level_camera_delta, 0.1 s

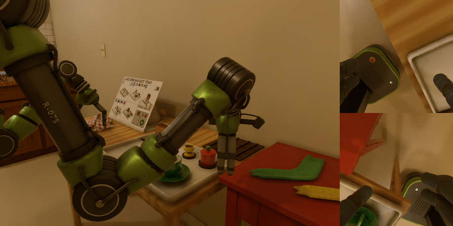R 141 286 550, 0 100 1, -22 1 -97, 62, tips 0 -40 145, 12 39 147, -12 39 146. L -344 302 937, 0 100 0, 99 0 17, 96, tips 0 57 145, 12 -56 147, -12 -56 147. Base. Camera 1201, 0 27 96, 100 2 0

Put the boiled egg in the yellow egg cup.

R502502502499500500501t500500500i500500500m500500500 L502501502500500500501t500501500i500499500m500500500 B530495544
